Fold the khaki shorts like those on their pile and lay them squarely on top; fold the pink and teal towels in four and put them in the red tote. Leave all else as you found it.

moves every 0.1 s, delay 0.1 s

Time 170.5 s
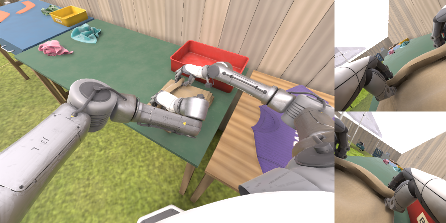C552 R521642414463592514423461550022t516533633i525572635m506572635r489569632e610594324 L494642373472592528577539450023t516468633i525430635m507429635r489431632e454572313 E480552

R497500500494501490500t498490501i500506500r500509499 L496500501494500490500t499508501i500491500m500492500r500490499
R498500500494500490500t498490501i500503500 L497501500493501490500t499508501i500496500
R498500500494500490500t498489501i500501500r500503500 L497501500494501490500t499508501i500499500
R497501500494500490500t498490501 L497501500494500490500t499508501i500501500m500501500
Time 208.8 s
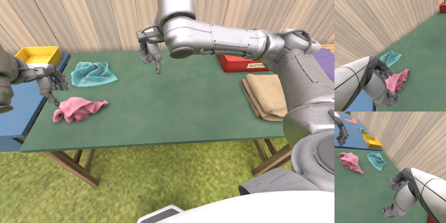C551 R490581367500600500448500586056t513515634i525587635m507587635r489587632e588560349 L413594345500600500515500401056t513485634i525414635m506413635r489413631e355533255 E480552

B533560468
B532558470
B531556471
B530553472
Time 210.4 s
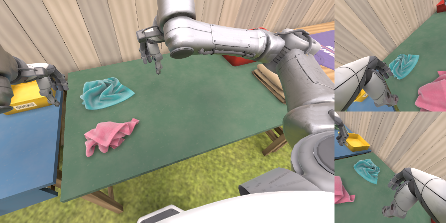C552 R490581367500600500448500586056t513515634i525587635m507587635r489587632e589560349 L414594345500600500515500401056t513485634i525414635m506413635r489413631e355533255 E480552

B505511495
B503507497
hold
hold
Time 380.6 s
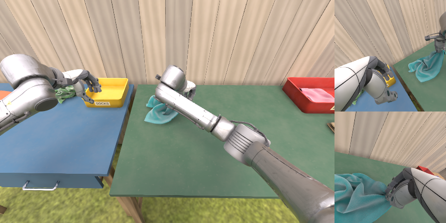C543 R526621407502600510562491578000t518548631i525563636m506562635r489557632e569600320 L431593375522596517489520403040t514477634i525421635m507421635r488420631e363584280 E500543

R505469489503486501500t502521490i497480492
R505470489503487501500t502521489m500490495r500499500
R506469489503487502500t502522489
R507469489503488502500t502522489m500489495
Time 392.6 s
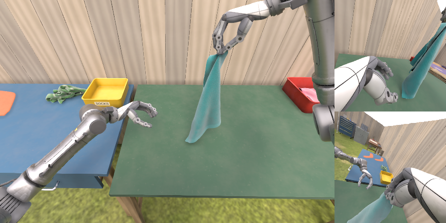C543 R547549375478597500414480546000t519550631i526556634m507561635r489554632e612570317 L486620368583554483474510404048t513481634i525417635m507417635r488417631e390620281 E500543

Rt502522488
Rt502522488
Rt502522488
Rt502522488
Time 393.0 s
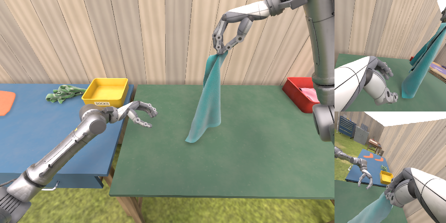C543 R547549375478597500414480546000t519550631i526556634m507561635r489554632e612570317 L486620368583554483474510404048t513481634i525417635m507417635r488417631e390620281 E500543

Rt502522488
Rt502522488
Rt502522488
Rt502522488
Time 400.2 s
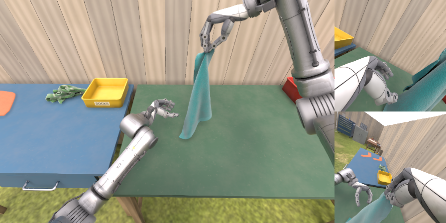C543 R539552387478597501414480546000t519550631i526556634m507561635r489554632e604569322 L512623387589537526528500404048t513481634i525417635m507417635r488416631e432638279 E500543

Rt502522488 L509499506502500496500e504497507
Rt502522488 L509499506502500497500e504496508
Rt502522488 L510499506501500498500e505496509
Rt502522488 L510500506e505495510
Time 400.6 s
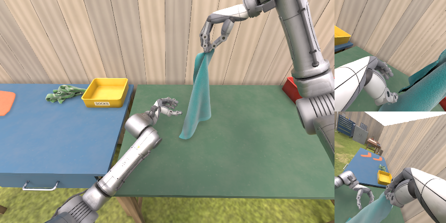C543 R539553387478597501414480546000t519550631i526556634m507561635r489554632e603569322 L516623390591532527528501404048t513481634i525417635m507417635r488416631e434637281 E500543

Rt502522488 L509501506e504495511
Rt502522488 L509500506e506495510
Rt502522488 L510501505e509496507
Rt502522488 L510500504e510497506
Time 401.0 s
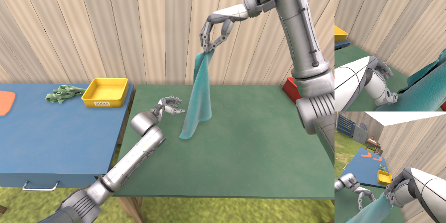C543 R539553387478597501414480546000t519550631i526556634m507561635r489554632e604569322 L521624393591532526528500404048t513481634i525417635m507417635r488416631e436636285 E500543

Rt502522488 L509500502
Rt502522488 L506500501
Rt502522488 L504500501
Rt502522488 L503499500
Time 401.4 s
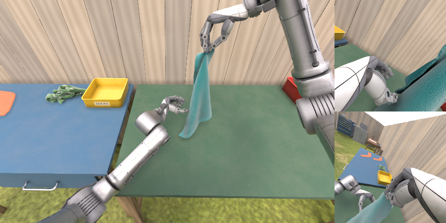C543 R539552387478597501414480546000t519550631i526556634m507561635r489554632e603569322 L524624394591532527528500404048t513481634i525417635m507417635r488416631e439635286 E500543

Rt502522488
Rt502522488
Rt502522488
Rt502522488
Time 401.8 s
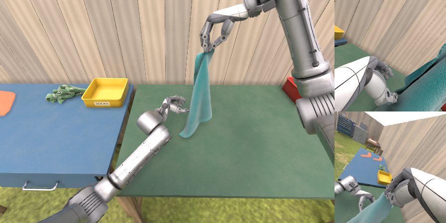C543 R539552387478597501414480546000t519550631i526556634m507561635r489554632e603569322 L525624395591532527528500404048t513481634i525417635m507417635r488416631e440635286 E500543

Rt502522488
Rt502522488
Rt502522488
Rt502522488
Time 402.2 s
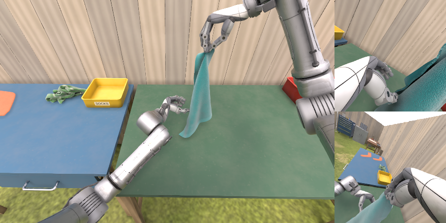C543 R539552387478597501414480546000t519550631i526556634m507561635r489554632e603569322 L525624395591532527528500404048t513481634i525417635m507417635r488416631e440635286 E500543

Rt502522488
Rt502522488
Rt502522488 L500499499
Rt502522488 L501499500500500499500
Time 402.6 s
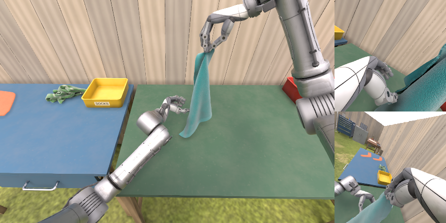C543 R539552387478597501414480546000t519550631i526556634m507561635r489554632e603569322 L525624395591532527528500404048t513481634i525417635m507417635r488416631e440635286 E500543

Rt502522488 L504500502
Rt502522488 L506500503
Rt502522488 L508500504
Rt502522488 L509500505
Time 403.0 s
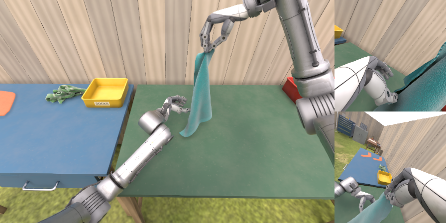C543 R539552387478597501414480546000t519550631i526556634m507561635r489554632e603569322 L528625397591531526528500404048t513481634i525417635m507417635r488416631e443635287 E500543

Rt502522488 L510501506
Rt502522489 L509501506
Rt502522489 L508501506
Rt502522488 L506501506
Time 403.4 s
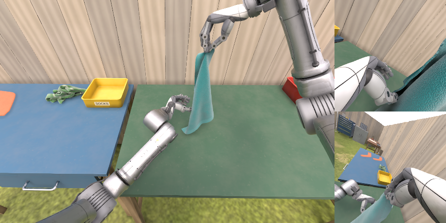C543 R539552387478597501414480546000t519550631i526556634m507561635r489554632e603569322 L532626400591531526528500404048t513481634i525417635m507417635r488416631e447633289 E500543

Rt502522488 L504500505
Rt502522488 L503500503
Rt502522488 L502500501
Rt502522488
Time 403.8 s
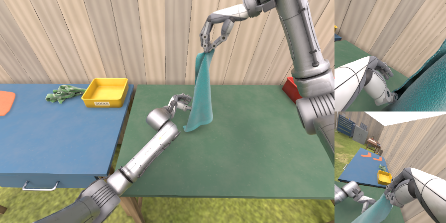C543 R539552387478597501414480546000t519550631i526556634m507561635r489554632e603569322 L533626401591531526528500404048t513481634i525417635m507417635r488416631e449632290 E500543

Rt502522488
Rt502522488
Rt502522488
Rt502522488
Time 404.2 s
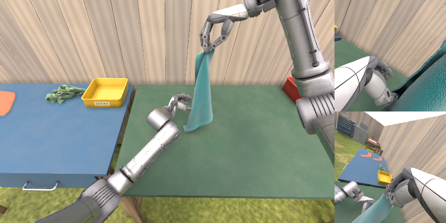C543 R539552387478597501414480546000t519550631i526556634m507561635r489554632e603569322 L533626401591531527528500404048t513481634i525417635m507417635r488416631e450632290 E500543

Rt502522488
Rt502522488
Rt502522488
Rt502522488
Rt502522488
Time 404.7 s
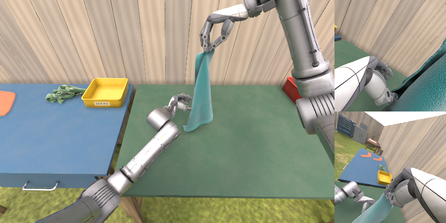C543 R539552387478597501414480546000t519550631i526556634m507561635r489554632e603569322 L533626401591531527528500404048t513481634i525417635m507417635r488416631e450632290 E500543

Rt502522488
Rt502522488
Rt502522488
Rt502522488
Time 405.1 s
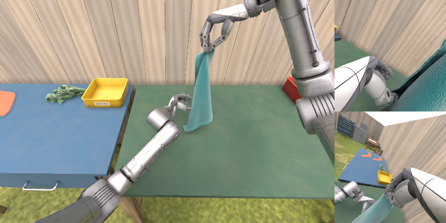C543 R539552387478597501414480546000t519550631i526556634m507561635r489554632e603569322 L533626401591531527528500404048t513481634i525417635m507417635r488416631e450632290 E500543

Rt502522488
Rt502522488 L499498500
Rt502522488 L500498501500501499500
Rt502522488 L501498502500503500500
Rt502522488 L503498504500505500500
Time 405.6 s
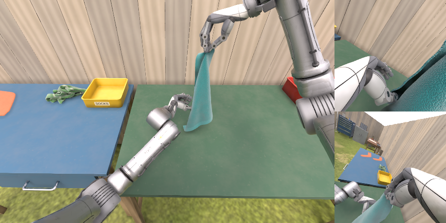C543 R539552387478597501414480546000t519550631i526556634m507561635r489554632e603569322 L534626402592531525526500404048t513481634i525417635m507417635r488416631e449631292 E500543

R498499499t502522488 L505498506500507500500
Rt502522488 L506499508500507500500
Rt502522488 L507498508500506500500
Rt502522488 L506498508
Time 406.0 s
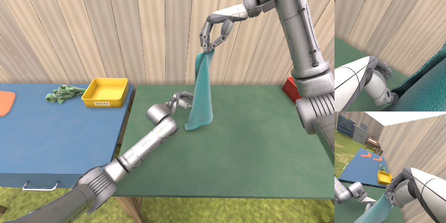C543 R539553387478597501414480546000t519550631i526556634m507561635r489554632e603569322 L537626405594531516517500401048t513481634i525417635m507417635r488416631e445625299 E500543

Rt502522488 L505498506
Rt502522488 L504499503
Rt502522488 L502498502
Rt502522488
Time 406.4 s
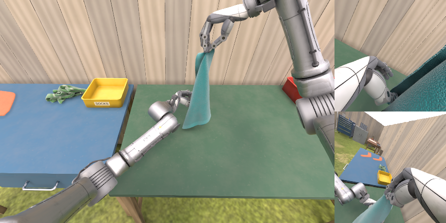C543 R539552387478597501414480546000t519550631i526556634m507561635r489554632e603569322 L539626408594531515516500401048t513481634i525417635m507417635r488416631e446623302 E500543

Rt502522488 L499499499
Rt502522488
Rt502522488
Rt502522488
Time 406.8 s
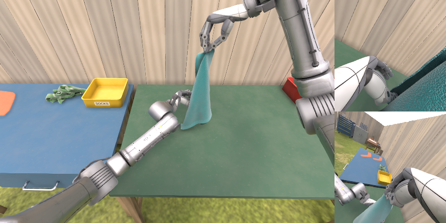C543 R539552387478597501414480546000t519550631i526556634m507561635r489554632e603569322 L539626407594531515516500401048t513481634i525417635m507417635r488416631e447623302 E500543

Rt502522488
Rt502522488
Rt502522488
Rt502522488
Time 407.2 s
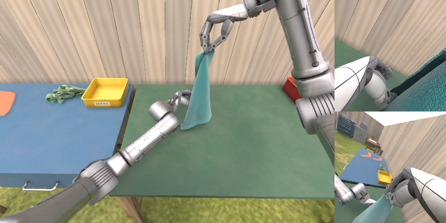C543 R539552387478597501414480546000t519550631i526556634m507561635r489554632e603569322 L539626407594531516516500401048t513481634i525417635m507417635r488416631e447623302 E500543

Rt502522488
Rt502522488
Rt502522488 L500498499500501500500t501497500i500501500m500502500r500501500
Rt502522488 L501498500501504500500t501494500i500504500m500505500r500504500
Rt502522488 L502498501501507500500t501494500
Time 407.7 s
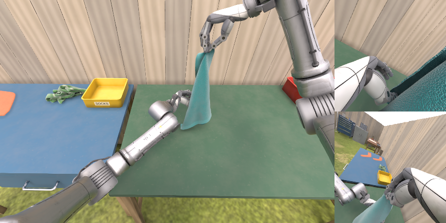C543 R539552387478597501414480546000t519550631i526556634m507561635r489554632e603569322 L540626408594531513514500401043t514478634i525418635m507419635r488418631e445622303 E500543

Rt502522488 L502497500500509501500t501495500i500504500m500505500r500504500
Rt502522488 L502496499500510500500t501496500i500504500m500505500r500504500
Rt502522488 L502495498500510500500t501496500i500504500m500505500r500504500
Rt502522488 L501495498500509500500t501496500i500504500m500505500r500504500
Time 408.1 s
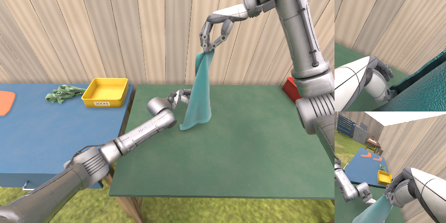C543 R539553387478597501414480546000t519550631i526556634m507561635r489554632e603569322 L541625407595531499499501400030t515472634i525424635m507426635r488424631e438612312 E500543

Rt502522488 L502495497500509501500t501496500i500504500m500505500r500504500
Rt502522488 L502496497500509501500t501496500i500504500m500505500r500504500
Rt502522488 L505496495500510500500t501496500i500504500m500505500r500504500
Rt502522488 L500496497500509500500t501496500i500504500m500505500r500504500
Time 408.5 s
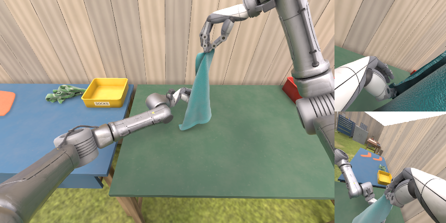C543 R539552387478597501414480546000t519550631i526556634m507561635r489554632e604569322 L543624406594531488487501401022t516468634i525429635m507432635r488428631e432596323 E500543

Rt502522488 L494496500t501496500i500504500m500505500r500504500
Rt502522488 L494496499t501496500i500504500m500505500r500504500
Rt502522488 L499498493t501496500i500504500m500505500r500504500
Rt502522488 Lt501496500i500504500m500505500r500504500
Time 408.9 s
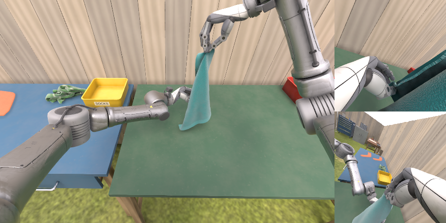C543 R539552387478597501414480546000t519550631i526556634m507561635r489554632e603569322 L542623406594531484483501401011t516463634i525433635m507438636r488433631e431586327 E500543

Rt502522488 L499499494t501496500i500504500m500506500r500504500
Rt502522488 L499499494t501496500i500504500m500506500r500504500
Rt502522488 L499499494t501496500i500504500m500506500r500504500
Rt502522488 L500499494t501496500i500505500m500506499r500504500
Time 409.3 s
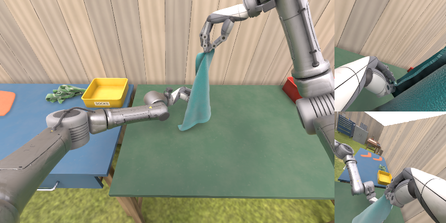C543 R539552387478597501414480546000t519550631i526556634m507561635r489554632e603569322 L541623405594532484483501401002t517460635i525439635m507444636r488439631e429588326 E500543

Rt502522488 L500498494t501495500i500505500r500504500
Rt502522488 L500498494t501493500i500505500r500504500
Rt502522488 Lt500498499i500506500r500504500
Rt502522488 Li499507499m499504498r500504500
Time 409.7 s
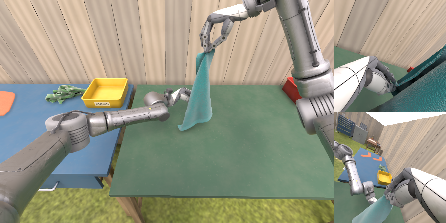C543 R539552387478597501414480546000t519550631i526556634m507561635r489554632e603569322 L542623404594532484483501401001t517460636i526443637m507445637r488443631e429590325 E500543

Rt502522488 L499499497t501494498i499505498r500505500
Rt502522488 Lt503480494i498508496m499506497r500505500
Rt502522488 Lt504467488i497512494m499509495
Rt502522488 Lt505459482i496516491m499512494
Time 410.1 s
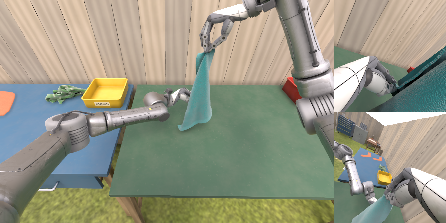C543 R539552387478597501414480546000t519550631i526556634m507561635r489554632e603569322 L541623404594531484483501401000t517460636i525446636m507446636r488448631e429590325 E500543

Rt502522488 Lt505460482
Rt502522488 Lt505461482i496518491
Rt502522488 L500498496t505463482
Rt502522488 L500498495t505463482
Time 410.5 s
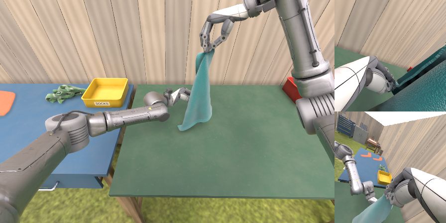C543 R539552387478597501414480546000t519550631i526556634m507561635r489554632e603569322 L541623404594532484483501401000t517457635i523442636m509445637r488449631e429591325 E500543

Rt502522488 L500498495t505463482
Rt502522488 Lt505463482
Rt502522488 Lt505463482
Rt502522488 Lt505463482
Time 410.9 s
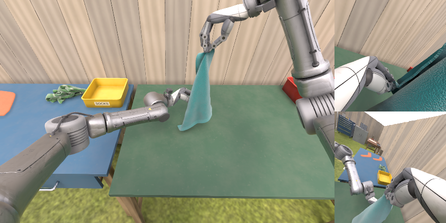C543 R539552387478597501414480546000t519550631i526556634m507561635r489554632e603569322 L542623403594532484483501401000t517457635i523442636m509445637r488449631e428592324 E500543

Rt502522488 Lt505463482
Rt502522488 Lt505463482
Rt502522488 Lt505463482
Rt502522488 Lt505463482
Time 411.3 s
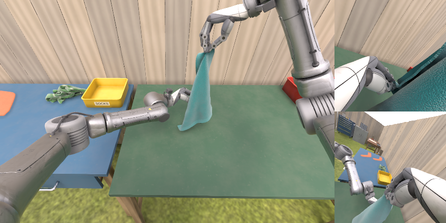C543 R539552387478597501414480546000t519550631i526556634m507561635r489554632e603569322 L542623403594531484483501401000t517457635i523442636m509445637r488449631e428592324 E500543

Rt502522488 Lt505463482
Rt502522488 Lt505463482
R500498498t502522488 L498497496500500501500t505463482
R501498496500501500500t502522488 L494496495500500502500t505463482
R502497494500503501500t502522488 L489494493501499503500t505463482
R503496493500505501500t502522488 L484491491502499504500t505463482
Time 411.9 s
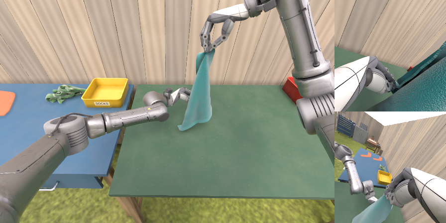C543 R540552386477597501414480547000t519550631i526556634m507561635r489554632e604569321 L540623403593534484483500401000t517457635i523442636m509445637r488449631e426594323 E500543

R504496492500506501500t502522488 L480489489503499506500t505463482
R504496491500507501500t502522488 L477488488503499507500t505463482
R504497491500507501500t502522488 L476487488503499507500t505463482
R504497491500507502500t502522488 L476486489503499507500t505463482
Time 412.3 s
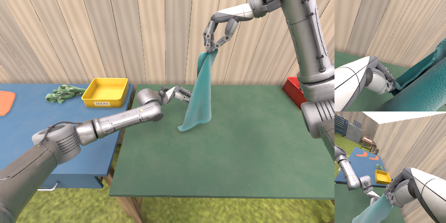C543 R542551383476597504420478556000t519550631i526556634m507561635r489554632e608571319 L530618399589544488486503401000t517457635i523442636m509445637r488449631e416598318 E500543

R504497491500507502500t502522488 L477486488503499507500t505463482e477492496
R504498491499508501500t502522488 L478485488503499507500t505463482e478490496
R503499491499508501500t502522488 L478484488503499507500t505463482i498521490e479489497
R502500491500507501500t502522488 L478484488503499507500t505463482e479488497
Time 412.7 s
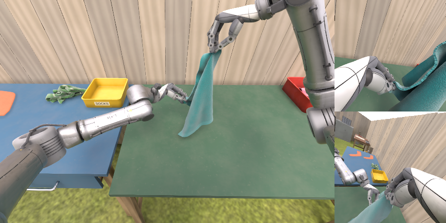C543 R543551380474596506427477564000t519550631i526556634m507561635r489554632e611574316 L521613395585552492487506401000t517457635i523442636m509445637r488449631e406596315 E500543

R502500491500507501500t502522488 L478485488503499507500t505463482e479487497
R503500492500507501500t502522489 L479484488503499507500t505463482e480485497
R502500492500507502500t502522489 L479483488503499507500t505463482
R501500491500507502500t502522489 L479482488503499507500t505463482
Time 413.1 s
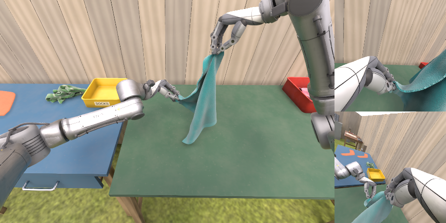C543 R545551377473596509435475572000t519550631i526556634m507561635r489554632e614576314 L511607390578562497489510401000t517457635i523443636m509445637r488449631e397591313 E500543

R501501491500508501500t502522489e500508497 L480482488503499508500t505463482
R501501492500508501500t502523489m499488495 L481482488503499508500t505463482
R500502492500507501500t502523489 L481482488503499507500t505463482
R500502492500507501500t502523489i495485494 L481481488503499507500t505463482
